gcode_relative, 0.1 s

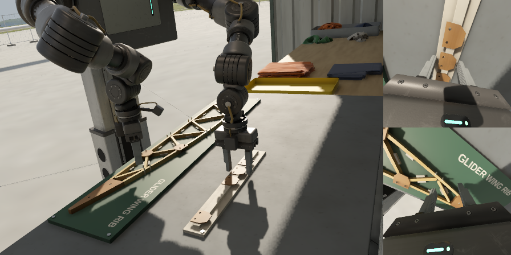R 286 -179 82, 0 0 -100, 87 -49 0, 51. L 517 1 27, 0 0 -100, 96 28 0, 51. Base. Camera 1078 -646 498, -70 61 -36, 69 71 -13

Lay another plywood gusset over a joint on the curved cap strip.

T2 G91 G1 X0.0 Y0.0 Z0.0 A0.0 B0.0 C0.0 S10.9
